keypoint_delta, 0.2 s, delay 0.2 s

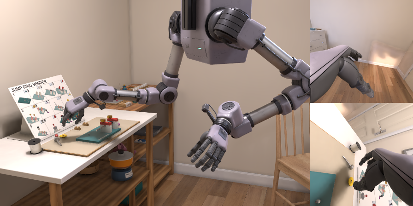R -414 515 1737, -40 86 33, -77 -11 -63, 34, tips 15 14 124, 24 83 126, 5 44 74, -11 40 66, -27 38 59. L 115 454 1117, -70 69 -17, -7 18 98, 96, tips 15 12 123, 26 -105 124, 5 -106 125, -16 -106 122, -40 -102 103. Base. Camera 619, 0 24 97, 100 2 0

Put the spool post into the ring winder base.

R462553432499438572504445599t500506500i498488500m500499500r500500500l500500500 L500500500500500500499500500 B500500500
